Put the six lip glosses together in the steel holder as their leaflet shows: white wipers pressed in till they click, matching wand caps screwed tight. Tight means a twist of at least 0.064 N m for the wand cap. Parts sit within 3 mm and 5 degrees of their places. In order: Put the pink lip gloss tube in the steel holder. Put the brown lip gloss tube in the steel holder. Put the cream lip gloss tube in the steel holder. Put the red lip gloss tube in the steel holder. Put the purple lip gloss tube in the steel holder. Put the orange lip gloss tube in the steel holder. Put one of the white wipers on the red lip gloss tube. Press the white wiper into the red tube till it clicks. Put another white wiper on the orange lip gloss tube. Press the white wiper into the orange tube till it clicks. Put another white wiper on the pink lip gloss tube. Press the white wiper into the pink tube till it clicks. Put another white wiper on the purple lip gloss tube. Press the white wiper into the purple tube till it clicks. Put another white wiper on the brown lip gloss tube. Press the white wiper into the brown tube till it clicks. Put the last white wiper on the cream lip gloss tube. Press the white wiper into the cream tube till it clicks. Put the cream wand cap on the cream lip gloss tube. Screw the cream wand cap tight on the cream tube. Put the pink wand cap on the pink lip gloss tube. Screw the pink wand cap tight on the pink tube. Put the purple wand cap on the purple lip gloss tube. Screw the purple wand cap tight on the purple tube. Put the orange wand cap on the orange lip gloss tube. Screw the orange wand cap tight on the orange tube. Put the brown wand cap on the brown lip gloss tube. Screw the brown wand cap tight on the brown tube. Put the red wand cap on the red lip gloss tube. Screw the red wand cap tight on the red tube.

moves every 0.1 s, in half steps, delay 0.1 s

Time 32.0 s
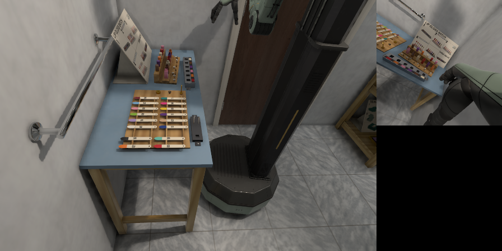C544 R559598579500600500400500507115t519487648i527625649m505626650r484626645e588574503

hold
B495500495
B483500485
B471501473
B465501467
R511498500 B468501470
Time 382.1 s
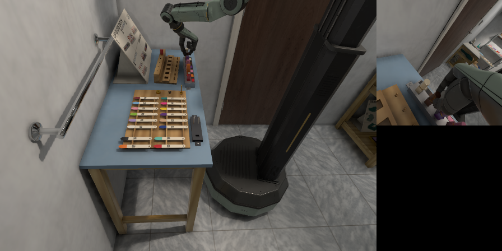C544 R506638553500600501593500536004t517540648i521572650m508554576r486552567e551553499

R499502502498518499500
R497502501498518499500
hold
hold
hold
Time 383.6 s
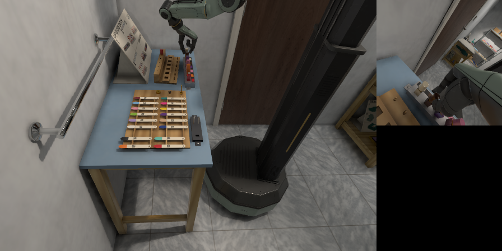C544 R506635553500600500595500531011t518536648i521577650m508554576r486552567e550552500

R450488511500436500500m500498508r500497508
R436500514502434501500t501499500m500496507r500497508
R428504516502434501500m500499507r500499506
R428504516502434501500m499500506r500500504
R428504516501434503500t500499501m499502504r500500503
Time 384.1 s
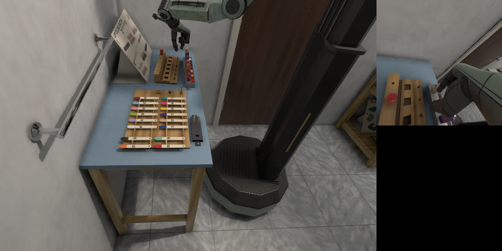C544 R491632557501600500560500580012t519534648i520579650m508551585r486548577e552555495

R428504516501434503500m500500503
R428504516501434503500
R433504515501438503500m500500501
R447504513501450503500
R462502508500464504500
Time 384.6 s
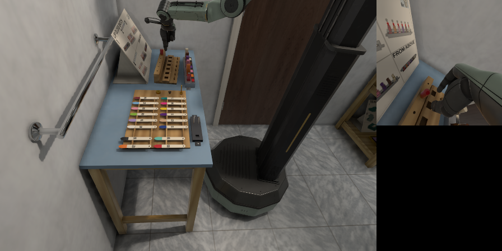C544 R472633561501600500502500600014t519533649i520579650m508552590r486548580e550554495

R481500503498482504500
R495500502499494502500
hold
hold
R500514500
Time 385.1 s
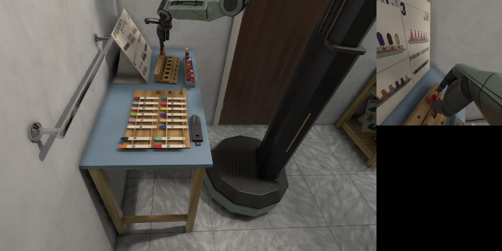C544 R467634562500600500485500599014t519533649i520579650m508552590r486548580e550553497

R500528500
R498528499
R501522498
R501510498
R500502500
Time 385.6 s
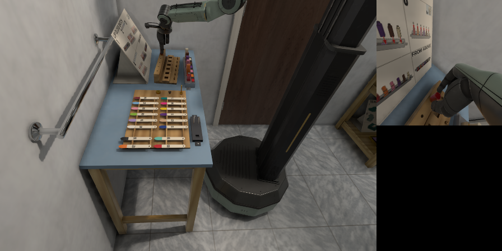C544 R467639562500600500485500599014t519533649i520579650m508552590r486548580e548552498

hold
hold
Rt500504500i500498501
R500502500t500506500i500496501
R500502500500498500500t500506500i500495500
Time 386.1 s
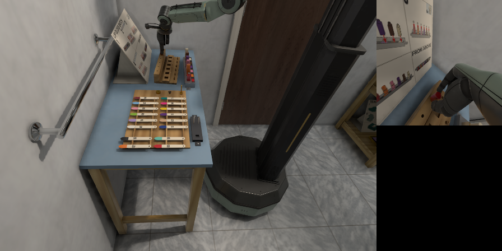C544 R467640562500600500485500599012t519535649i520579650m508552590r486548580e548551498

Rt500505500i501493500
R500500500t500505500i501493500
R500498500t500503499i500496499
R500486500500488500500t501508497i501493497m500500498r500500498
R500472500500474500500t501513495i502488495m500499496r500500496
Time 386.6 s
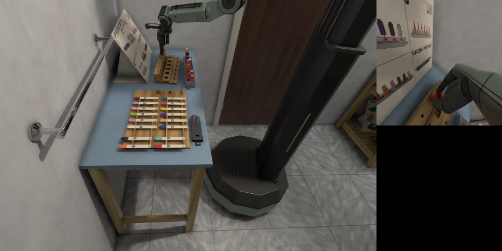C544 R466639562500600500483500599006t519538649i521574651m508552590r486548580e548551498

R503460499500464500500t501514496
R501454498500458500500i502487496m500500496r500500496
R502454501499456502500m500500496r500500497
R502456501499454502500t502513496m500500496r500500497
R508462497500454500500m500500496r500501497
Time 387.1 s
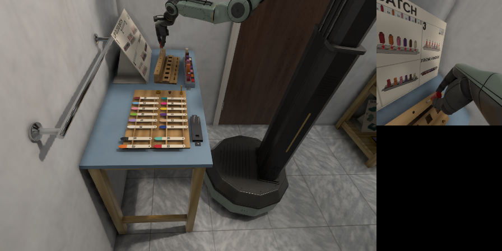C544 R467628562500600500448500585004t519540648i521573650m508552583r486548574e559559496

R516466494500454500500
R527474487500454500500m500500496r500501497
R537482483498454499500
R546492474498452499500m500500497r500501497
R550500464498450499500
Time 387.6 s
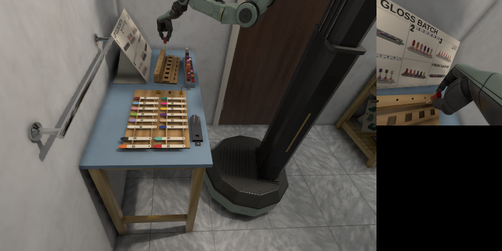C544 R474620559500600501416500554004t519540648i521573650m508552578r486550570e570563495

R548504448498446499500m500501498r500502498
R540502435498440499500
R536502420496434498500
R531502411496432498500
R528504408496430498500
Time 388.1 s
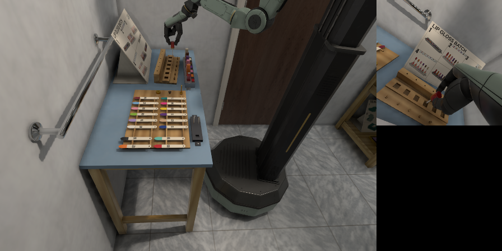C544 R485620541500600501400500500004t519540648i521573650m508553576r486552567e580567491

R528502408496430498500
R528502408497430497500
R530502408497430497500
R537502416497430497500
R548504427497430497500
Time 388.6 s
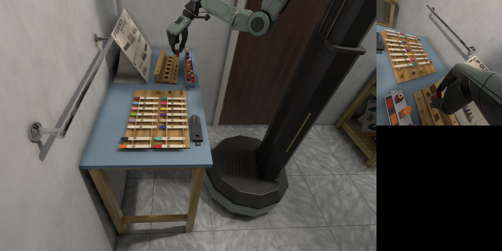C544 R493620516499600501422500437004t519540648i521573650m508553576r486552567e582568487

R561504443497430497500
R568504457497432497500
R553508472497442497500
R530512484497456497500
R511510494497476497500
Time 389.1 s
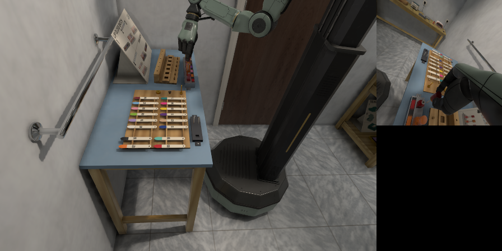C544 R508621504499600501472500404004t519540648i521573650m508553576r486552567e583569485

Rt503512496m500501500
hold
hold
R504500502501500498500
R506504502
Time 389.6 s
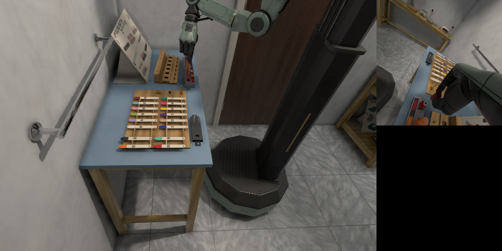C544 R509622503500600500479500402005t520540648i521573650m508554576r486552567e581568486

R504510502501498498500
R502518501500496500500
R500522500500492500500
R500528500500488500500
R498536499500478500500
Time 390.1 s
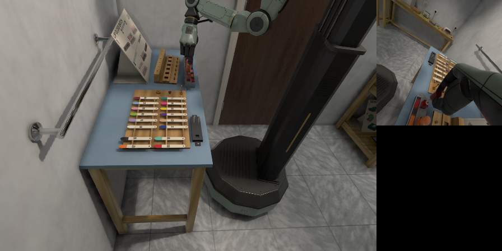C544 R510625504501600500483500401003t521541648i521572650m508554576r486552567e580568487

R498540499500468500500t500505499i501495499
R496534498500466500500t499503500i500498499
R499530497502474501500t498492503i499507503m500498514r500497512
R498518499502500501500t498495503i499504503
R500510500500524500500t499499502i500502502r500498510
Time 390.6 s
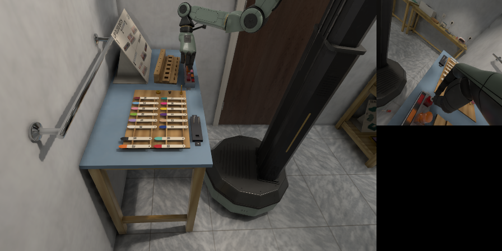C544 R509635503500600500508500400000t520545647i522568649m508552583r486549573e574566489

R502504501500524500500t499504500i500495500
Rt500506500i501494500
Rt500505500i501495500
Rt500501500
Rt500506498i501492497m500500498r500500499
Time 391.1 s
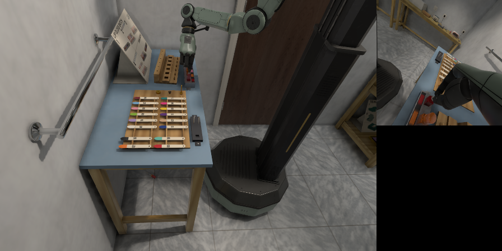C544 R509636503501600500495500400000t519548649i522564651m508552590r486549579e576567488

Rt500505498i500493498m500500496r500500496
hold
Ri501495499m500500496r500500496
Rm500500497r500501497
Rt501504499i501496499m500501497
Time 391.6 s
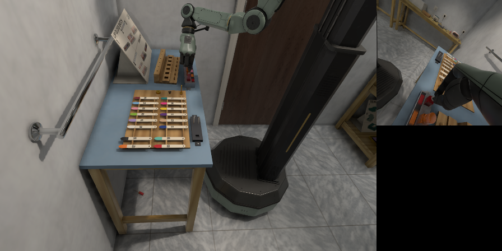C544 R509636503500600500495500400000t519548649i522562650m508552585r486549575e577567488

Ri501498499m500500499r500501500
Rm500500501r500500501
Rt500504499
Rt500503499i500501500m500500502r500499502
Ri499502500m500500503r500499503
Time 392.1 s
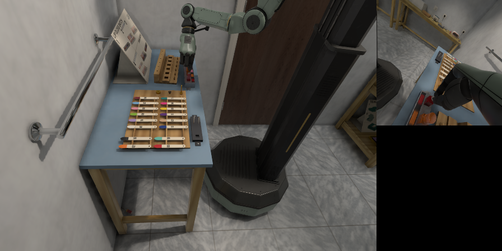C544 R509636503501600500495500400000t519546649i523561650m508552584r486549574e577567488

Rm500500504r500499503
Rr500500503
hold
Ri500502501
hold
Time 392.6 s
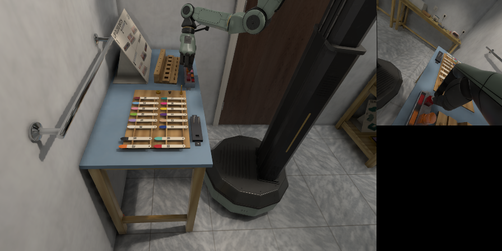C544 R509636503501600500495500400000t519546649i523561650m508552588r486549579e577567488

hold
Rt500505498i500499499m500500499r500500499
Rt500505498i501498499m500500497r500500497
hold
Rt500504499i500501500
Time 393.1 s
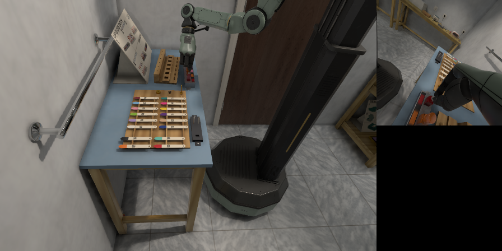C544 R509636503501600500495500400000t519547649i523561650m508552586r486549577e577567488

hold
Rt500504499
Rt500504499i500502500m500500501r500500501
Rt500503499
hold
Rm500500501
hold
hold
hold
hold
hold
Ri500503500
hold
hold
hold
Rm500500499
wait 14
Rt500503498
hold
Ri500503500
R500498500t500504499i501502500m500500499r500500499
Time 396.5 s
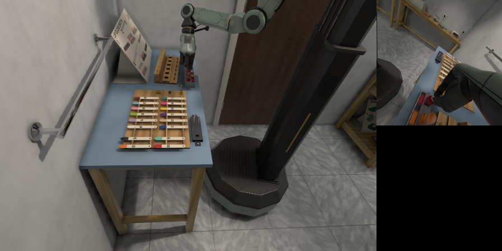C544 R509636503501600500495500400000t519546648i524561650m508552586r486549577e577567488

R500484500t500501500i500505501m499500500
R501464498t500492500i498514502m500500502r500500501
R498446490500502500500t500485500i498517501m500500504r500500503
R493438480500506500500t500486500i497522502
R484450450498512499500t500492500i497516500r500500502
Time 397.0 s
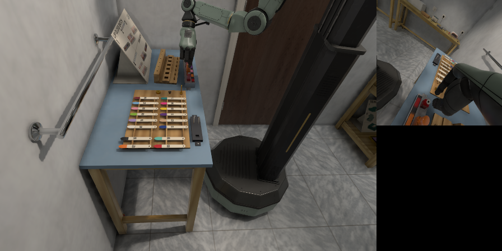C544 R508627502500600501493501400007t519536648i523572652m508552589r486549578e578567487

R473470419498518499500i498506498
R467484402500522500500t500501500
R465488397500524500500i500498499
R468488396497526501500
R470488394497526501500
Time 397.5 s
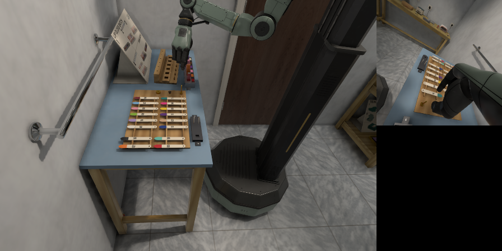C544 R501619479501600501474501403016t519532648i520581650m508552590r486549579e582569479

R477490395497526501500t501501501
R483490391498526504500
R492490390498526504500
R502490390497528501500
R512490392497528503500
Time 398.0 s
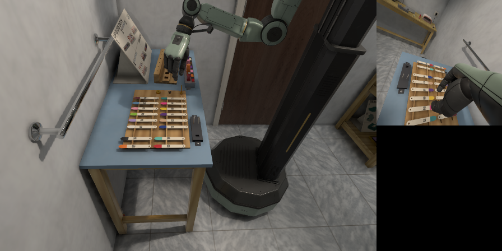C544 R496616449501600501451502413015t519533649i520581651m508552589r486549579e590571472

R523490393497526503500
R531490396497524501500
R534492399497524501500
R536494403499524502500
R539492408499524502500
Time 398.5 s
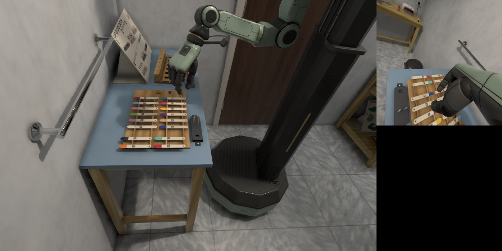C544 R504614420501600501431501427015t519533649i520581651m508552589r486549579e600572470

R545492413497522501500
R551494419497522501500
R557496426497522501500
R563496433498520499500
R569496438498520499500
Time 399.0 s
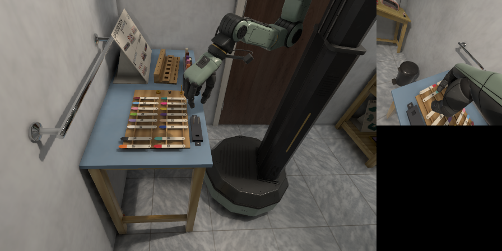C544 R518612398500600501417500444015t519533649i520581651m508552589r486549579e605572472

R575498445498520499500
R581498451498518499500
R585500457498518499500
R588500461499518497500
R591500460499518497500
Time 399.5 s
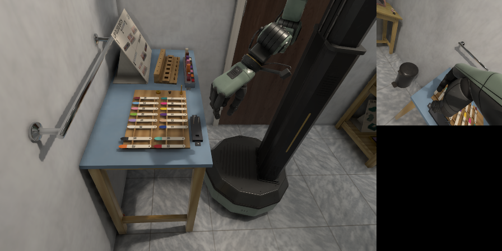C544 R540611384499600500408499461015t519533649i520581651m508552589r486549579e605572475

R592502461501518498500
R586502465501516498500
R568500472499512497500
R545500480502508496500
R521502491502504496500
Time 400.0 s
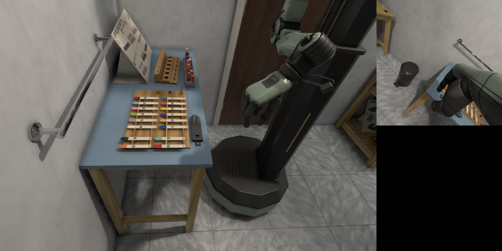C544 R562611375498600499403498475015t519533649i520581651m508552589r486549579e603572471

hold
hold
hold
hold
R500504500
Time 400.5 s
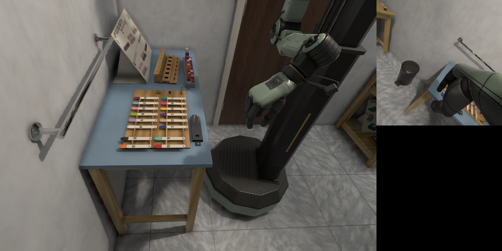C544 R563611374500600500403500476015t519533649i520581651m508552589r486549579e603572469

R500510500e500512500
R500518500e501522498
R500524500e501526498
R500528500e500530500
R500536500e500536500
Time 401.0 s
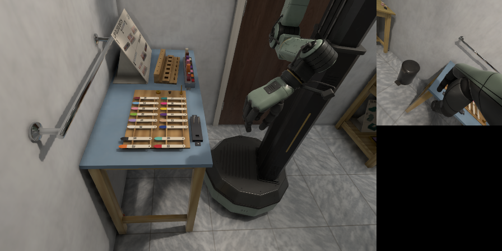C544 R563616374500600500403500476015t519533649i520581651m508552589r486549579e603576469

R500542500e500540500
R500546500e500540500
R500548500e499540502
R500546500e499540502
R500542500e500540500
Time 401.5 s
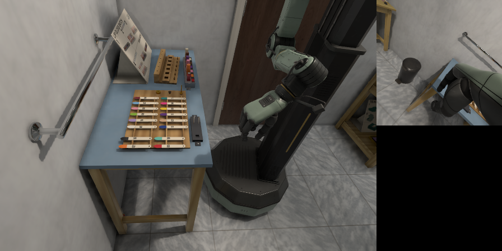C544 R563629374500600500403500476015t519533649i520581651m508552589r486549579e603587469

R500538500e500540500
R500538500e500540500
R500540500e500540500
R500540500e500540500
R500538500e500540500
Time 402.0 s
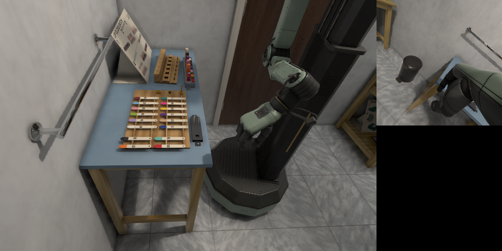C544 R563640374500600500403500476015t519533649i520581651m508552589r486549579e603598469

R500540500e500540500
R500540500e500540500
R500536500e500540500
R500540500e500540500
R500540500e500540500
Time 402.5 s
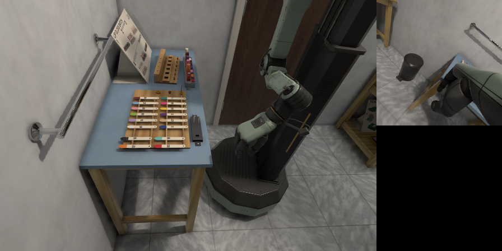C544 R563651374500600500403500476015t519533649i520581651m508552589r486549579e603609469

R500538500e500540500
R500538500e500540500
R500538500e500540500
R500542500e500540500
R500542500e500540500
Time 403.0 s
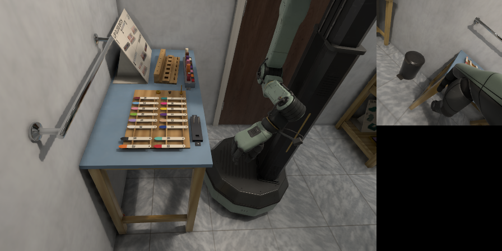C544 R563662374500600500403500476015t519533649i520581651m508552589r486549579e603620469

R500538500e500540500
R500536500e500540500
R500540500e500540500
R500542500e500540500
R500538500e500540500
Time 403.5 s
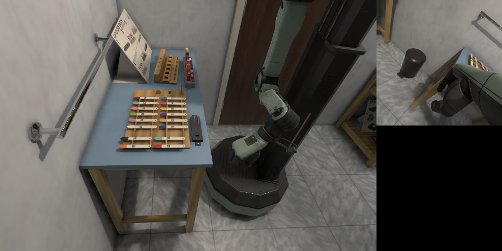C544 R563674374500600500403500476015t519533649i520581651m508552589r486549579e603631469

R500538500e500540500
R500542500e500540500
R500540500e500540500
R499538502e500540500
R500538500e500540500
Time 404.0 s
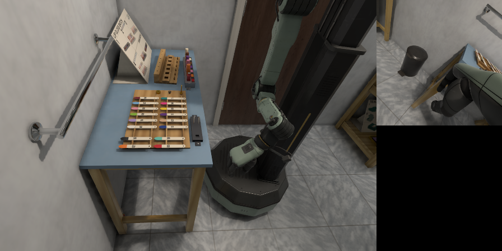C544 R563685374500600500403500476015t519533649i520581651m508552589r486549579e603643469

R500542500e500540500
R500540500e500540500
R500538500e500540500
R500540500e500540500
R500538500e500540500
